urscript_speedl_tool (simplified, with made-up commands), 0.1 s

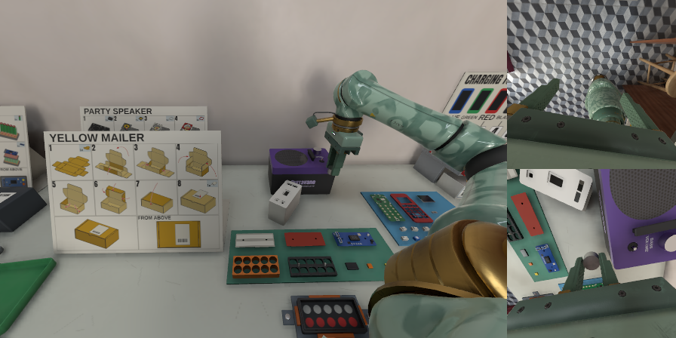R 232 302 454, -1 100 -1, -3 1 100, 27. L -424 301 -340, 0 100 1, 20 -1 98, 110. Base. Head -44 34. Camera 1259, 0 56 83, 100 0 0

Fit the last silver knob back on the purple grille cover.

right: speedl(in_tool([0.045, 0.186, -0.045, 0.00, 0.01, -0.05]), a=5)
right: rq_move(255)
left: speedl(in_tool([0.000, 0.000, 0.000, 0.00, 0.00, 0.00]), a=5)
left: rq_move(0)
set_base([0.000, 0.000, 0.00])
set_head([0.00, 0.00])
